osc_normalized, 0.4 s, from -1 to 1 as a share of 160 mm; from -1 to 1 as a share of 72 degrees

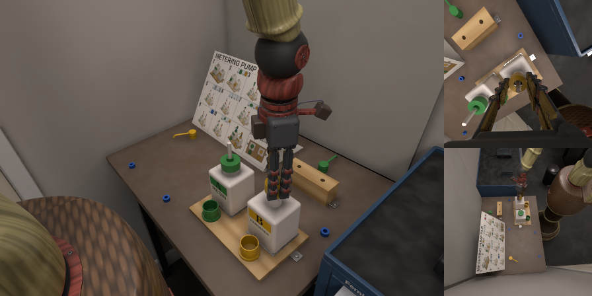R 481 116 183, 0 0 -100, -40 -92 0, 41. Base. Camera 193 -232 610, 36 72 -59, 87 -49 -8

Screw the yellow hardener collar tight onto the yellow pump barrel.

[-0.001, -0.005, -0.028, 0.000, 0.000, 0.000, 0.44, 0.000, 0.000, 0.000]
